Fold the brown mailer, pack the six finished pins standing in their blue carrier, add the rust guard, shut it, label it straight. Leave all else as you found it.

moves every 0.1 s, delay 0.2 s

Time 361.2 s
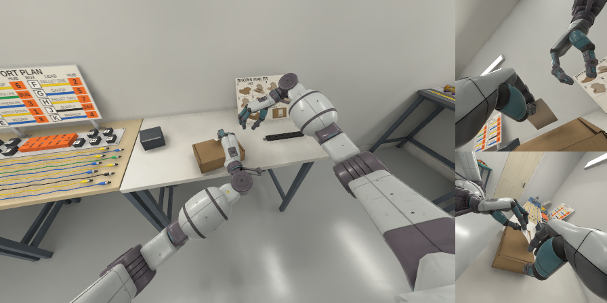C545 R527613410474596496405474486031t522532653i530584655m506584655e602595319 L493620390464537586516593467000t521449652i528435655m506434654e427645265 E493545

L503519495491500496500
L503516494487500495500
L502513495485500493500
L501512496486500494500e509503496
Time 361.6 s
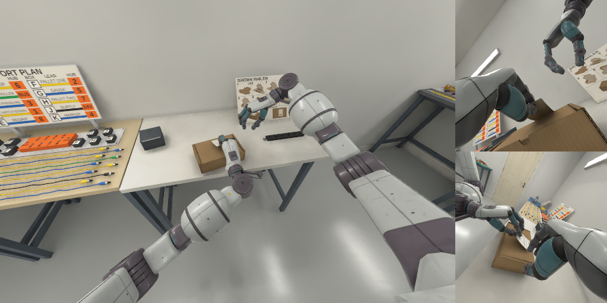C545 R527613410474596496405474486031t522532653i530584655m506584655e602595319 L494629389466548581520588456000t521449652i528435655m506434654e430647261 E493545

L501506498491500496500e505501499
hold
hold
hold
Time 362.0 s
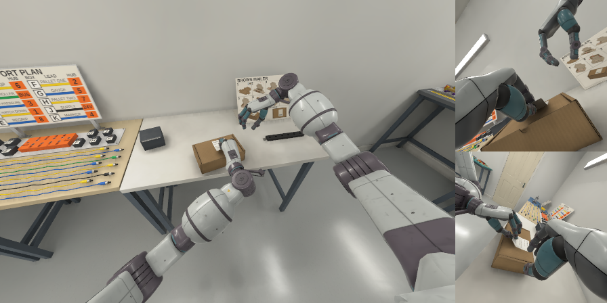C545 R527613410474596496405473486031t522532653i530584655m506584655e602595319 L495632387469561573526579445000t521449652i528435655m506434654e432648260 E493545

hold
hold
Lt503478491i500521491m500508496
R492502499500502498500
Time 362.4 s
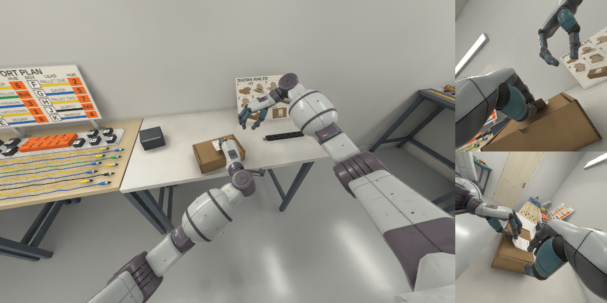C545 R527613410474596496405473486031t522532653i530584655m506584655e602595319 L495632387469561573526579445000t521449652i528435655m506434654e432648260 E493545

R474506497500508495500 L501500500499499500500
R457510495500514492500 L501500501499498500500t500477491i495518492
R449512494500517491500 L501501501500498500500
R448512495500517491500
